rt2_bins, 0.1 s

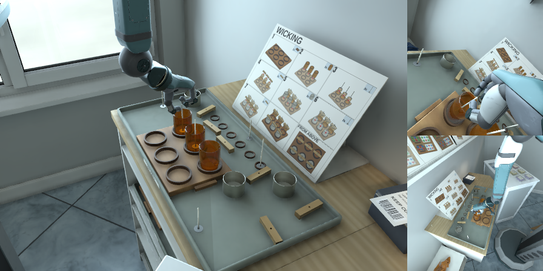R 482 261 98, 10 6 -99, 86 49 11, 5, tips 17 32 106, 18 62 108, 7 44 73. Camera 426 -598 627, 11 81 -58, 99 -13 0

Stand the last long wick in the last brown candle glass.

0 128 128 130 128 128 128 240 128 128 128 128 128 128 128 128 128
